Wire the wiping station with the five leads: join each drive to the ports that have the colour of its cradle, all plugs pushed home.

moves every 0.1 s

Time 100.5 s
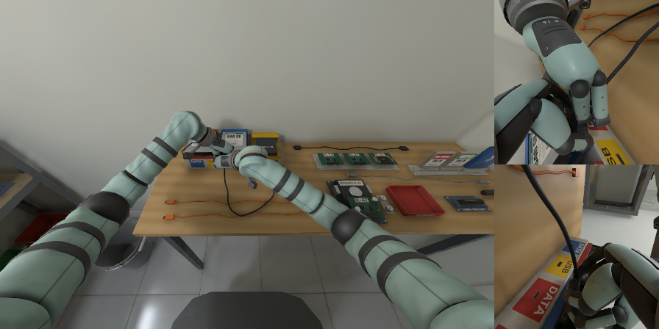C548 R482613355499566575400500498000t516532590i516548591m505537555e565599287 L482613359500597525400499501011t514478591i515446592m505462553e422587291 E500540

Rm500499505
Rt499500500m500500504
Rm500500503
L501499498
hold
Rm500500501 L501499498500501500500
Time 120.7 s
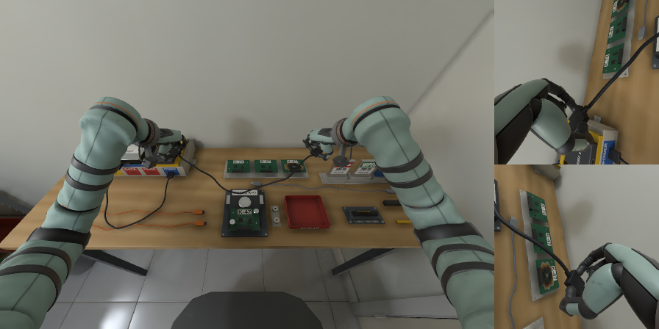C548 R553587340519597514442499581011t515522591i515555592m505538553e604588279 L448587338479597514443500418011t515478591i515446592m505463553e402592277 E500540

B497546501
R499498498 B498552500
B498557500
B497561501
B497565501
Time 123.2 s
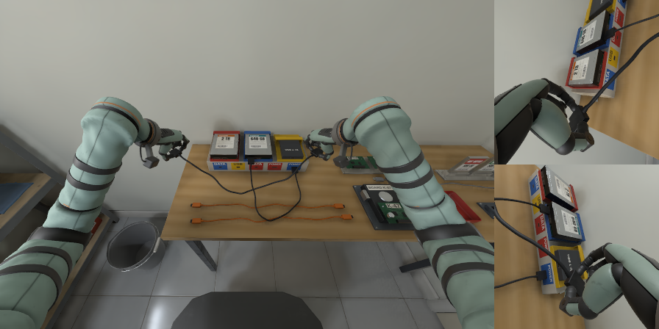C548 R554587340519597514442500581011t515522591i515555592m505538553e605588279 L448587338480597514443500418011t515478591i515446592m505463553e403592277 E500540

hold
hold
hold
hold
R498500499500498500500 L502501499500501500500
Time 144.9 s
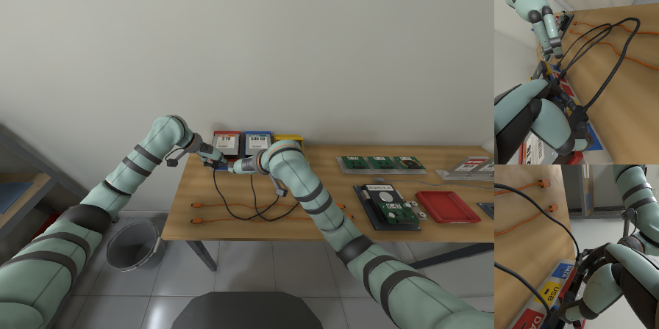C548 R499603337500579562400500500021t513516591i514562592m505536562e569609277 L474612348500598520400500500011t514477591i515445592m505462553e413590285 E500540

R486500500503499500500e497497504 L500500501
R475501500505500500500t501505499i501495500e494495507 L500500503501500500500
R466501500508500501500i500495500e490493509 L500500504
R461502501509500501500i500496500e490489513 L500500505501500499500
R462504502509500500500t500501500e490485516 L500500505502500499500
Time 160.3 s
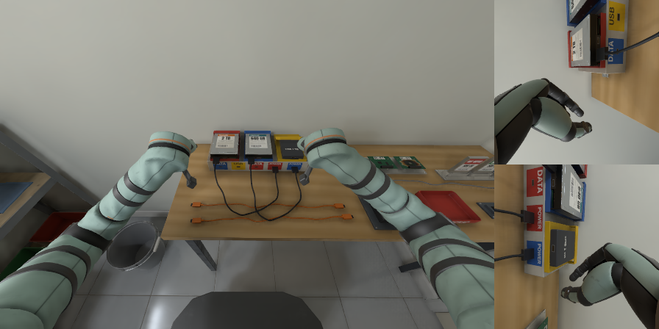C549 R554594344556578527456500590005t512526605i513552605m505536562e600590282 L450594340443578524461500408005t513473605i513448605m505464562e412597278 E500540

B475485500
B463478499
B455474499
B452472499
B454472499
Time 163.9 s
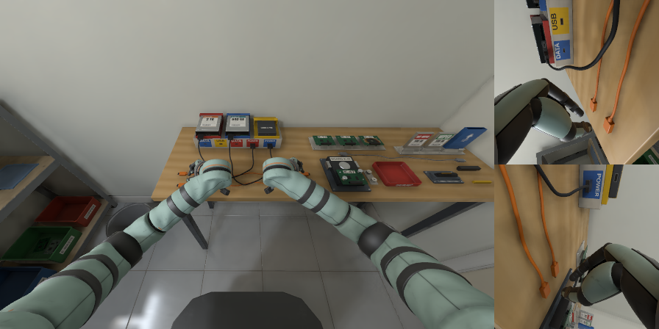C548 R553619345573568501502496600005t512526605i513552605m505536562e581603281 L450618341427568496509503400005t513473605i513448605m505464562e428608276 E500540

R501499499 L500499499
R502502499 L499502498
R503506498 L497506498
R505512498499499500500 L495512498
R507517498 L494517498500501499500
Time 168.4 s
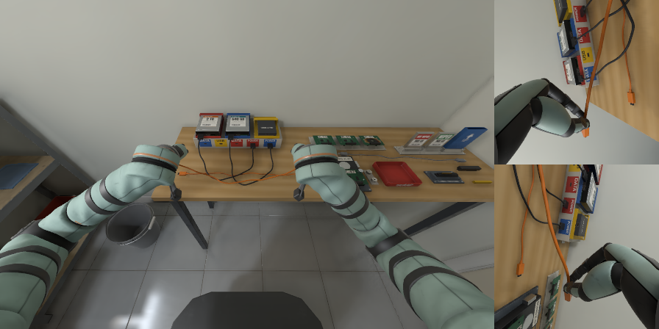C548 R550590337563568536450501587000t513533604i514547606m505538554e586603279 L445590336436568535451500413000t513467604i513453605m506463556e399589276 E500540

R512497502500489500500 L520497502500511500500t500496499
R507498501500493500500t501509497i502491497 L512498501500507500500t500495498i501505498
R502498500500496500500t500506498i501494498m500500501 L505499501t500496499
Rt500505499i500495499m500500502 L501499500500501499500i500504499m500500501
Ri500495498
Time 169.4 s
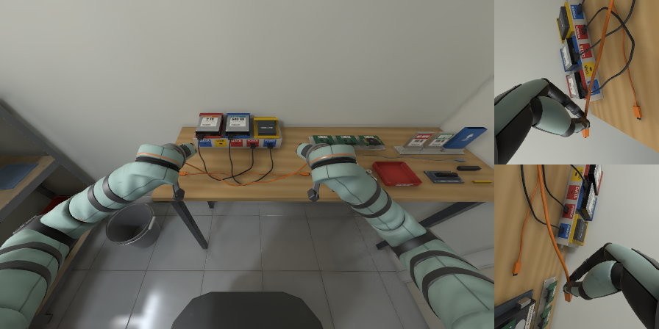C548 R552590338560568542442501581000t513533605i514547606m505537556e596598278 L450590337440568541444500417000t513467605i513453606m506463557e400588278 E500540

B510507500
B522516499
B533524499
B540530499
B545533499
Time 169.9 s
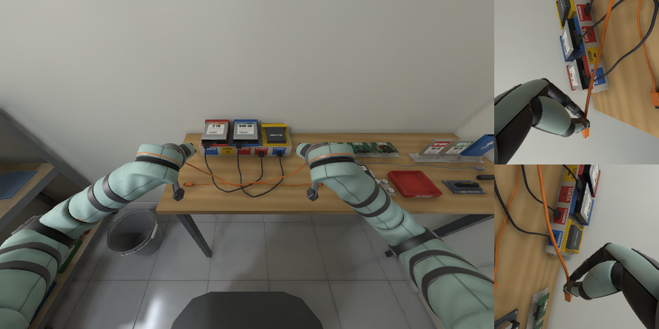C548 R552590338560568542442501581000t513533605i514547606m505537556e598598276 L450590337440569541444500417000t513467605i513453606m506463557e401588275 E500540

B546533498
B543531498
R503497496 B536527499
B527520499
B516512500
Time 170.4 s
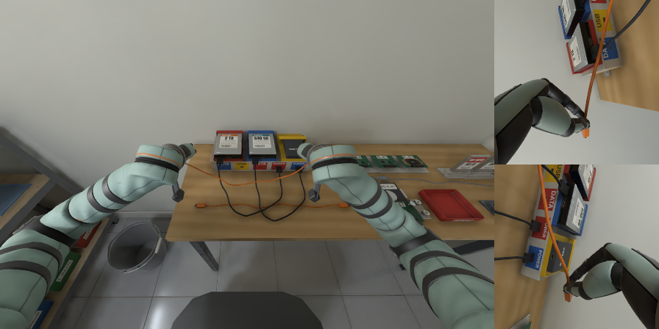C549 R553590337560568542442501581000t513533605i514547606m505537556e598598275 L450591336440569541444500417000t513467605i513453606m506463557e402588275 E500540

hold
hold
hold
hold
R498500503500500500500
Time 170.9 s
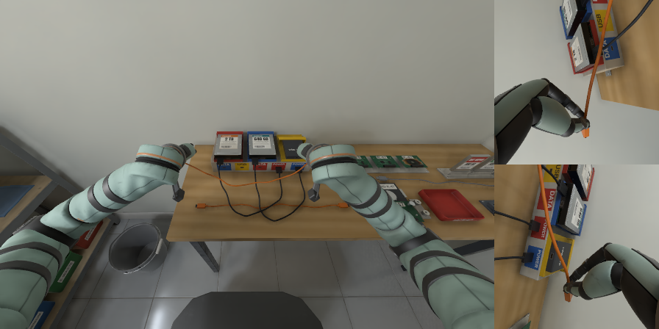C548 R552590338559568542442500581000t513533605i514547606m505537556e596598278 L450590337440568541444500417000t513467605i513453606m506463557e399588278 E500540

R498500502
hold
hold
hold
hold
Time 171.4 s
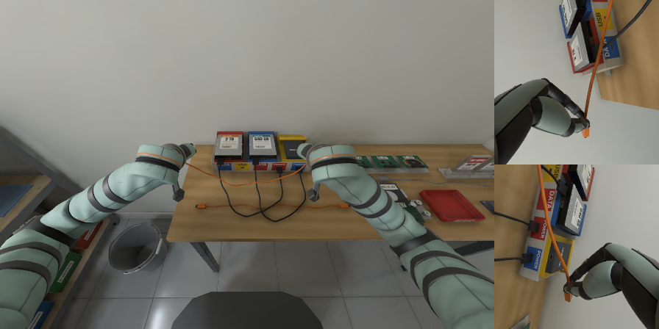C548 R552590338559568542442500581000t513533605i514547606m505537556e597598278 L450590337440568541444500417000t513467605i513453606m506463557e400588278 E500540

hold
R498500499500498500500 L503499499500502500500
R496501498500496500500 L507500498500504500500
R493502497500493500500 L513501497500508500500
R490504496500489501500 L519501497500512500500
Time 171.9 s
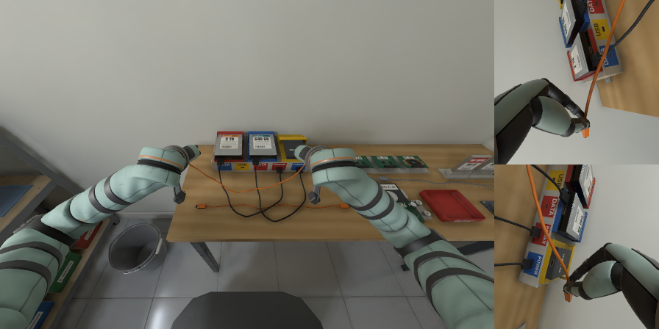C548 R551591338557568546437501577000t513533605i514547606m505537556e598598277 L453591337442568545438500421000t513467605i513453606m506463557e400588278 E500540

R487506495500486501500 L523502497500515500500
R485507494500484501500 L525503496500517500500
R484508494499483501500t501507498i501494498 L526503496500518499500t501494498i501505498
R484507495499483501500i501493498 L526503496500518499500i501506498m500500499
R484507495500483501500t500508497i501492497m500501499 L526503497500518500500t500492498i501507498
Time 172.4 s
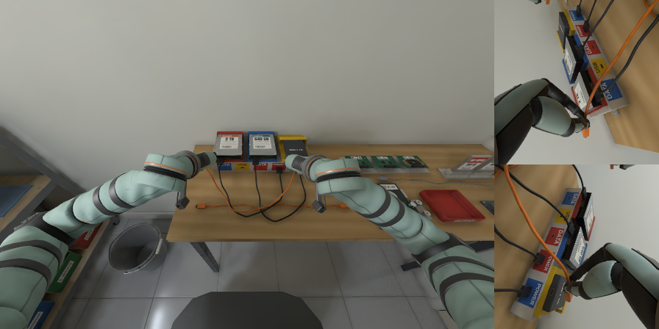C548 R542596336540569560417500556000t513534605i514547606m505537556e605596274 L467593336459568560417499444000t513467604i514453606m506463557e400587279 E500540

R484508495500484501500t500509497i501491497 L526503497500518500500i501508497m500500498
R485510496500484501500t501510497i502490497m500501498 L525504497500518499500t501491497i502509497m500500498
R486513497500483501500m500500498 L523506498500518499500t501491497m500500498
R488519498499483501500m500500498 L518509501500518500500m500499498
R490525500500483501500 L512511503500517500500
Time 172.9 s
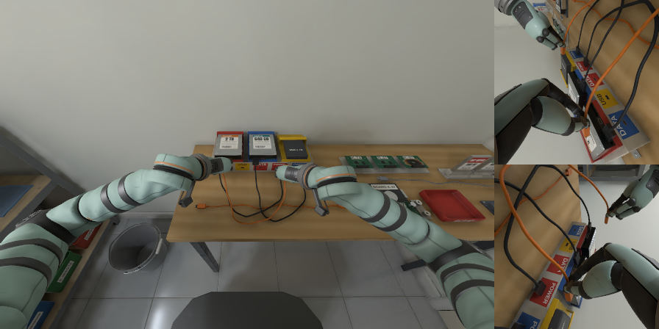C548 R532605335516570569403499524000t513533605i514546606m505538554e609595269 L482598337484568571402499479000t513466605i514453606m506462554e400586279 E500540

R492530503500484501500t500511496i501490496 L507513504499516500500t500491497
R492532504500485501500 L504515506500515499500
R489527505500488500500 L502514506500512499500t500492497i500508497
R485519506500492500500m500500499 L501511505500509500500t500493498
R480511507500495501500 L500509504500505500500t500495498i500505498m500501501
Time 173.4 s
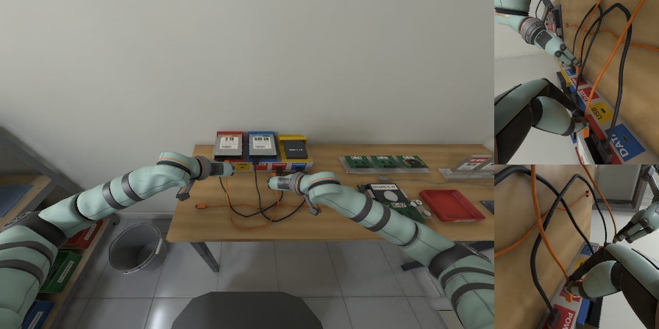C548 R525620338500570571400498502000t513533605i514546606m506538553e609596268 L484606340500569573400499501000t513467605i513453606m506462553e397585277 E500540

R478506507t501510497i502491497 L500508503m500501502
R479502506t500509497i501492497m500500501 L500506501m500501503
R482500506t500507498i500494498m500500502 L500505501
R487500504m500500503 L500503501
R492500502i501494498 L500501500
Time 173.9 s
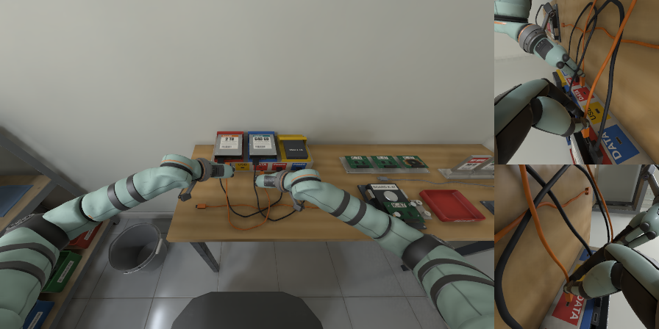C548 R516622341499570571400498501000t513533605i513546606m506537555e601600273 L484609341501569573400500501000t513467604i513453606m506463556e398586277 E500540

Rm500499502
hold
Rm500500501
R500498499m500500501
L500499499
R500499503499500501500 L500500502500501497500
R500501506498499502500 L500501505500501495500
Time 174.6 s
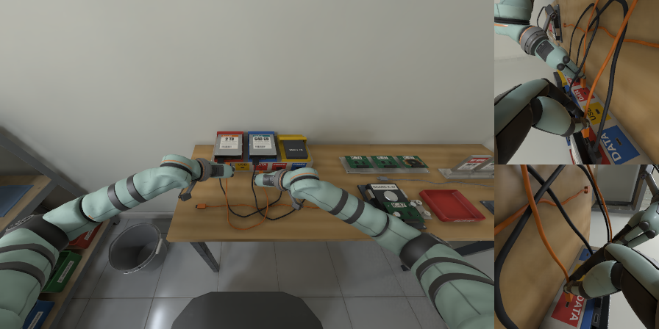C548 R515622342499571571400497501000t513533605i513546606m506537557e600599274 L484610342502569573400501502000t513467604i513453606m506463556e397587276 E500540

R500501508497499502500 L500501507501500494500
R501500508497499502500 L500501506501500495500
R501499504 L499500503501500497500
hold
R500499499 L500498499
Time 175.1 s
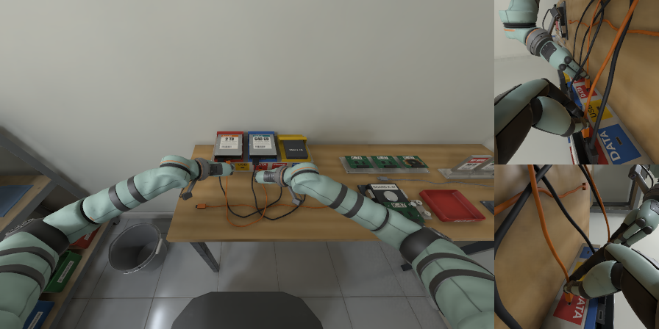C548 R515623345495573568400495499000t513533605i513546606m506537557e600597276 L484611345507567573400509502000t513467604i513453606m506463556e397588275 E500540

hold
hold
R500499501 L500498501498501500500
R500499502500499499500 L500497503497502500500
R500499503 L500497503498501500500
R500499502 L500498502
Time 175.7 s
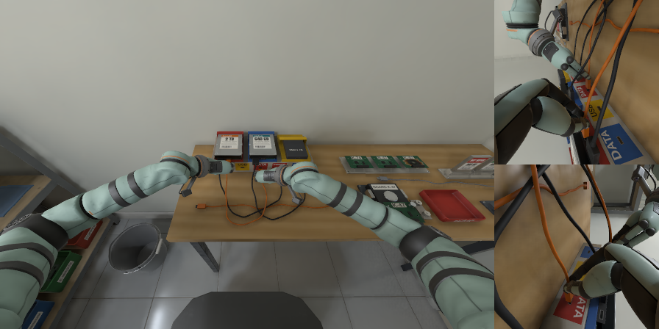C548 R515623346495573568400495498000t513533605i513546606m506537557e600597277 L484610346509570571400509504000t513467604i513453606m506463556e397586277 E500540

R500498502 L500499501
R500498502 L500499501
R500499503i501493498 L500499502
R500500503t500508497i501492497 L500499503
R501500503t501509497m500501499 L500499504m500500501
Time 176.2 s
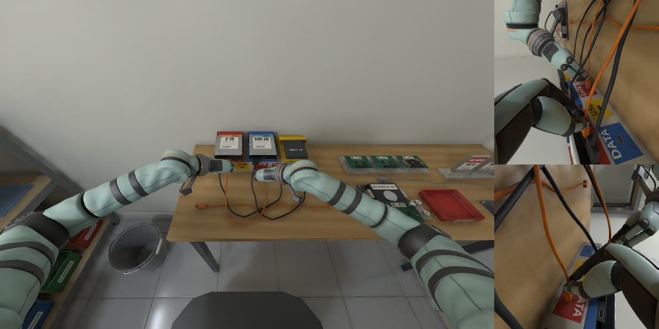C548 R515623348495573568400495498000t513533605i514546606m505537557e599596278 L484610347509570571400509504000t514467604i513453606m506463556e398585278 E500540

R501499504t501510497i502491497m500501498 Lt500493498i501507498
Rt501511497i502490497m500500498 L499499503m500500499
R500500503t500511496m500500498 Lt499492497i501508497
Rm500500498 Lt499491497i501509497m500500498
Ri501490496 Lm500500498
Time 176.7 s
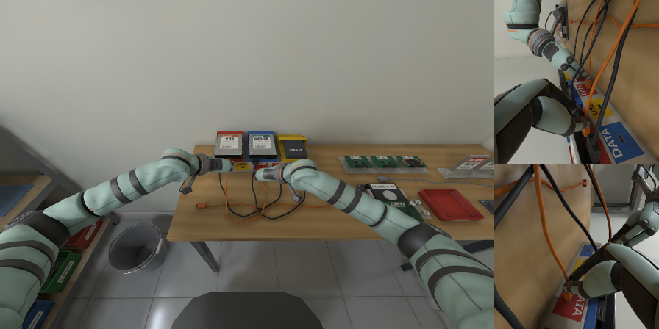C548 R515623349495573568400495498000t514533605i514545606m505537554e599596279 L484610348509570571400509504000t514467604i513453606m506463556e397585279 E500540

hold
R501500504 L499500504m500499498
R501500506 L499500506
R501501508 L499501508500500500500
R501501509 L499501509
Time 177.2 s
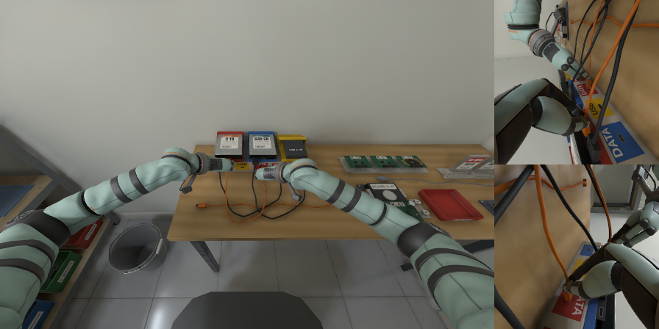C548 R515623350495573568400495498000t514533605i514546606m505537553e599596280 L484610349509570571400509504000t515467605i513453606m506462553e398585280 E500540

R502501510 L498501511
R502501511 L498502512
R502502511 L498503513
R502503510
hold
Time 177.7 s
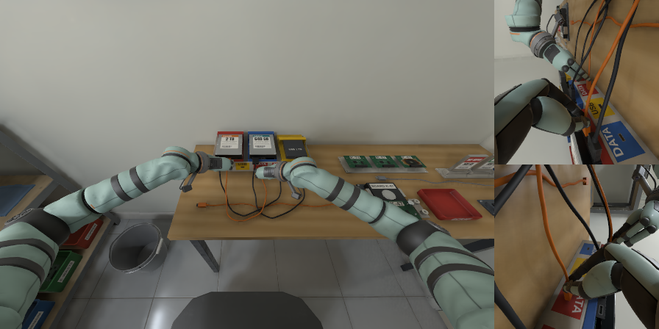C548 R516623352495573568400495498000t514533605i514546606m505537553e599595282 L484610350510570571401509505000t515466605i513453606m506462553e398584281 E500540

R501501509 L499503513
R500501506 L499503510
R500501503 L500502506
R500501501 L500502505
R500500500 L500501504
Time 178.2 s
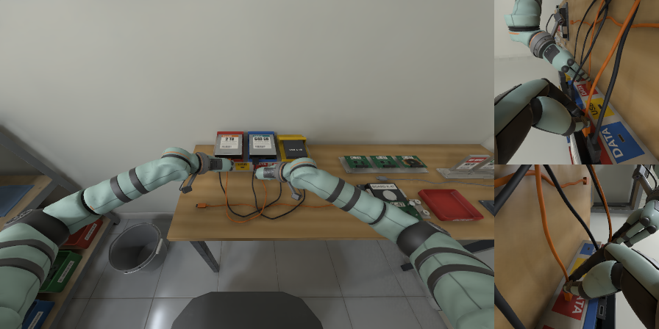C548 R515623350495573568400495498000t514533605i514546606m505537553e599595280 L484610349509570571400509504000t515467605i513453606m506462553e398584280 E500540

R500499500 L500500503
hold
hold
L499500505
Rt500510497i501490497 L499500506
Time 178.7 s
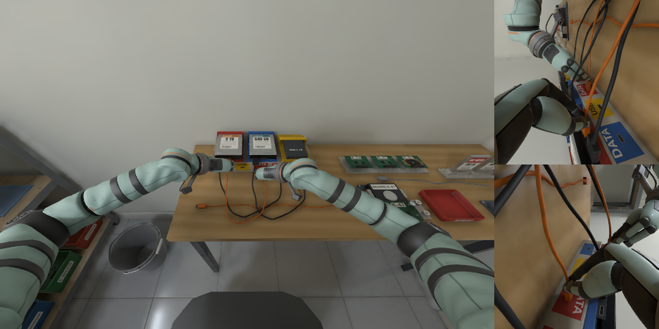C548 R515623349495573568400495498000t514533605i514546606m505537553e599595279 L484610348509570571400509504000t515467605i513453606m506462553e398585279 E500540

Rt500508498i501493498m500500501 L498500508
Rt500507498i501494498m500500502 L498501510
Rm500500503 L498502512
Rt500508498i501493498 L498502513
Rt500508497i501492497 L497502514
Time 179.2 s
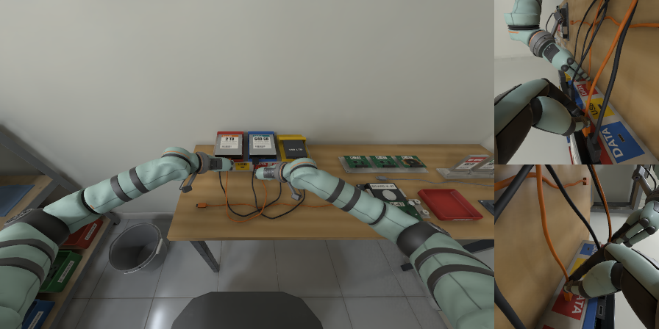C548 R516623350496573568400495498000t513534605i514547606m506537555e599596281 L484610349510570571401509505000t515466605i514453606m506462553e398584280 E500540

Rt500509497i501491497 L497503514
Rt501510497i502489497m500500499 L498503514
Rt501511496i502488496 L498502514
Rm500501498 L498502514501497500500
L498503514501496500500
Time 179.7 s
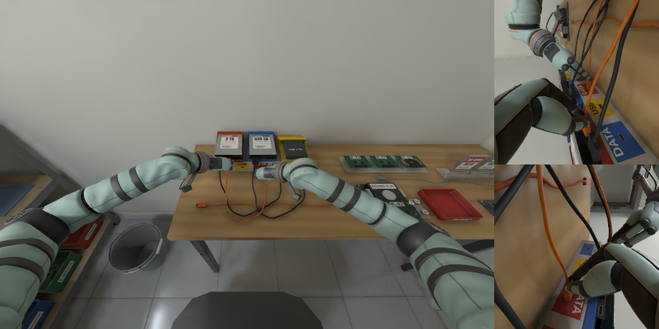C548 R516623351496573568400495498000t513534605i514546606m506537555e599596281 L484610350509570571401509504000t515466605i514453606m506462553e398584281 E500540

Rm500501499 L498504514501500500500
L497503514501504500500
L497504514
L498505514500498501500
L499503514500496501500
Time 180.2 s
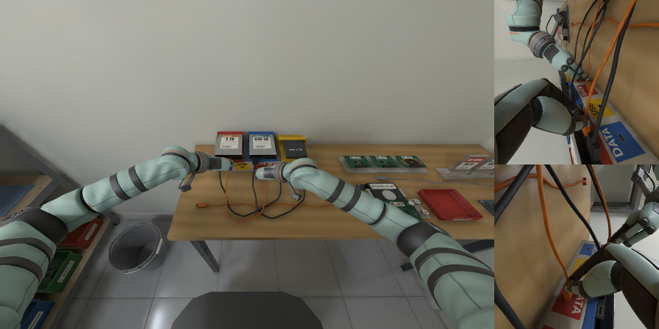C548 R516623350496573568400495498000t513534605i513546606m506538553e599596281 L484610350511570570401509507000t516466604i514453606m506462553e397583281 E500540

L498501513
L499501510501499500500
L499502506
L500502504
Rt501510497i502489497 L501501503
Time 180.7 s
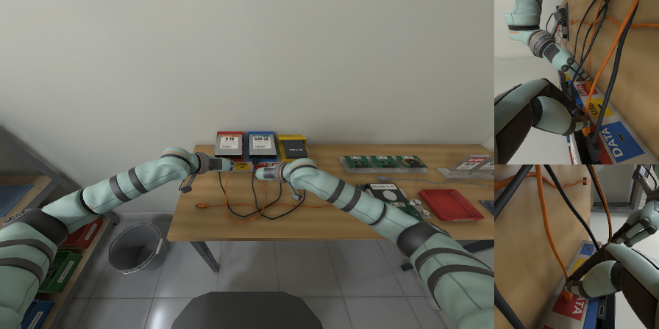C548 R515623350495573568400495498000t513534605i513546606m506538553e599596279 L484610348509570571400509504000t515466604i513453606m506462553e397584279 E500540

Rt501511496i502489496 L500500503
Ri502488496
Rt500512496
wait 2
L499500505
L499500506
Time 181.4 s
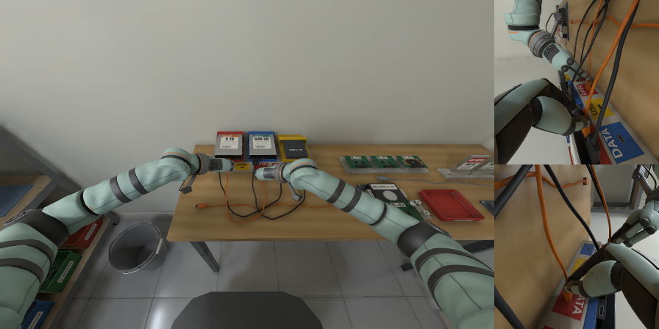C548 R515623349495573568400495498000t513534605i514546606m506538553e599596279 L484610348509570571400509504000t515466605i513453606m506462553e397584279 E500540

L498501508
Rt500509497i501491497 L498501510
Rt500507498i501493498m500499501 L498501513
Rm500499502 L497502514
Rm500499503 L497503515
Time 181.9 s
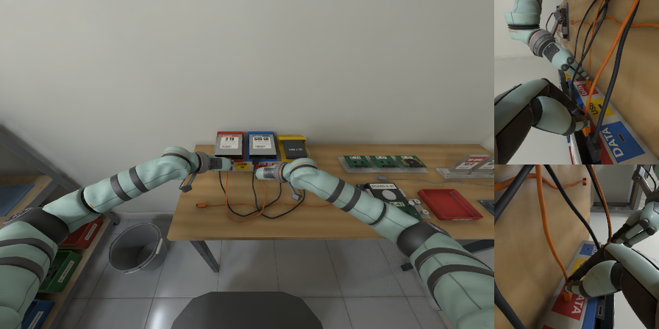C548 R516623350495573568400495498000t512534605i514545606m506537554e599596281 L484610350510570571401509505000t516466605i514453606m506462553e397583281 E500540

Rt501508498i501492498
Rt501509497i501491497 L497503515
Rt501510497i502490497m500501500 L498503515
Rt501511496i502489496m500501499 L498503515501497500500
Rt501512496m500501498 L497503515501496500500
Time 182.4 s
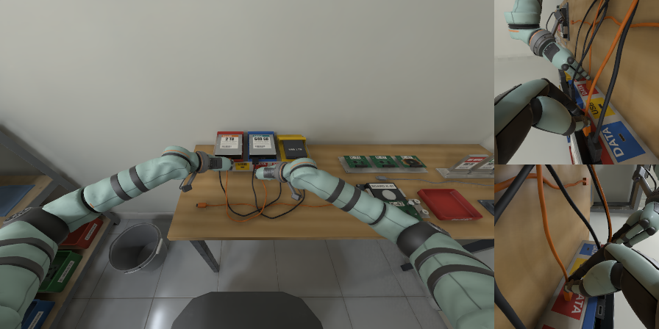C548 R516623351496573569400495498000t513535605i514545606m506537555e599596281 L484610350509570571401509504000t516466604i514453606m506462553e398584281 E500540

L498504515501500500500
Rm500500498 L497504515501504500500
Ri502488496 L497505515501502500500
L498505515501497501500
R499501502 L498503515
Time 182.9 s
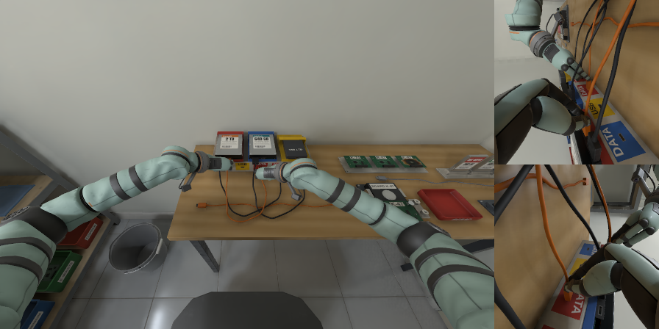C548 R516623351496573569400495499000t512535605i514545606m506537553e599596281 L484610350510570571401509505000t516465604i514452606m506462553e397583281 E500540

L498502514500498500500
L499502507
L499500501
L500500499
L501499498
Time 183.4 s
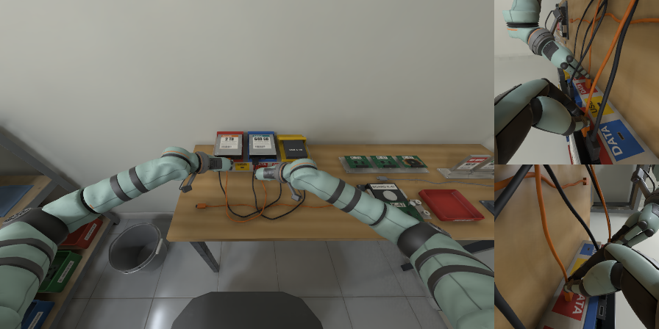C548 R515623349495573568400495498000t513534605i514544606m506537553e599596279 L484610349509570571400509504000t515466604i513453606m506462553e397584279 E500540

hold
Lt499492497i502508497
Lt498495498i501506498m500500501
Li501505498m500501502
Lm500500502
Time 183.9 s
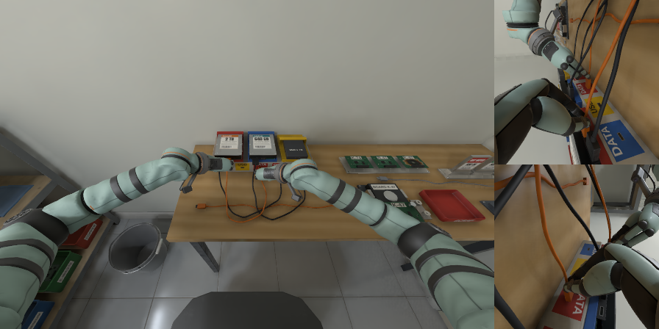C548 R515623349495573568400495498000t513534605i514544606m506537553e599596278 L484610349509570571400509504000t514467605i514453606m506463554e397584279 E500540

Rt500507498i501494498m500500502 Lt498498499i500503499m500500502
Rt500499499i500502499m499499506 Lt499503500i500498500
Rt500493499i499508500m500498507 Lt498506500i499495500m500502504
Rt500492499i498510500m500499507 Lt499507500m500501504
Rt500492499i499509498m500501507 Lt499506500
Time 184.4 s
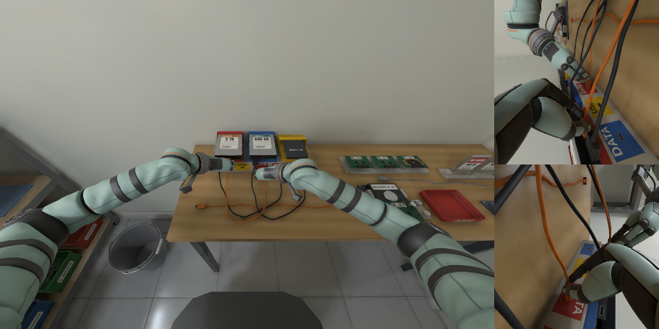C548 R515623349495573568400495498000t513530604i514548606m506535559e599596278 L484610348509570571400509504002t513471604i513450605m506464559e397584278 E500540

Ri499507498m499501504 Lt500502500m500500502
Rt500499500i500503499m499502504 Lt500502500m500500502
Ri500499501
R499498497m500502501 L499498498m499500502
R499498494m500501500 L499497496t499502501
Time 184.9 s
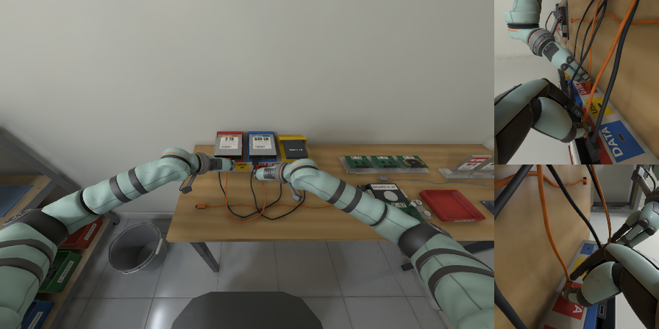C549 R515623348495573568400495498007t513526604i513553605m505537564e599595278 L484610348509570571400509504004t513473604i513448606m505464562e397584278 E500540

R501497489 L500495494
R503496485e505505492 L500493492
R507494481m500500499 L500489492t500499500
R512493479 L500486492
R521492482 L499483492
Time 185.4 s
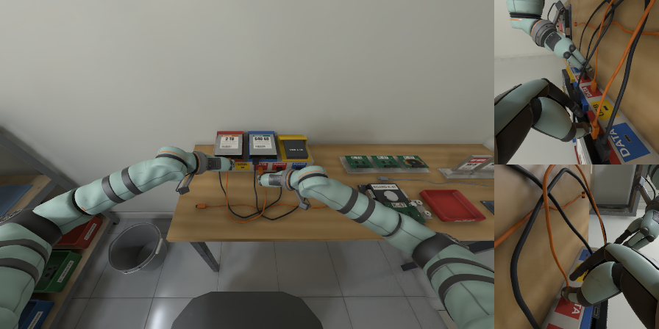C549 R520621340495573568400495498006t513526604i513552605m505537563e604597273 L484605344509570571400509504005t512474605i513448606m505464562e396582277 E500540

R528490487m500499499 L498481492
R528483491 L497482492
R524476494 L495484492
R517467497 L494486492
R510461499 L494489493
